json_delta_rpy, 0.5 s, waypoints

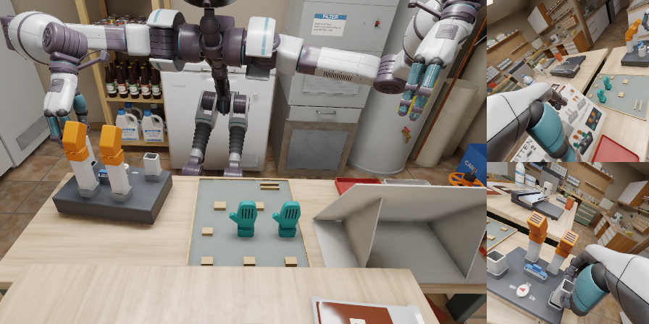R 674 -254 173, 1 11 -99, 100 1 1, 22, tips 21 37 152, 33 79 154, 8 79 154. L 621 574 354, 1 0 -100, -91 42 -1, 119, tips 22 14 152, 30 -130 154, 6 -130 154. Base. Camera 1287 248 608, -80 -7 -59, -12 99 5

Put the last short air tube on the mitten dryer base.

{"right": {"position": {"x": 0.0, "y": -0.1, "z": -4.4}, "grip": 0.06, "thumb": {"thumb_x": 2.6, "thumb_y": 29.1, "thumb_z": -10.0}, "index": {"index_x": -2.0, "index_y": -15.7, "index_z": -5.1}, "middle": {"middle_x": -0.7, "middle_y": -14.1, "middle_z": -6.0}}, "left": {"position": {"x": 0.2, "y": 0.0, "z": -0.2}}}
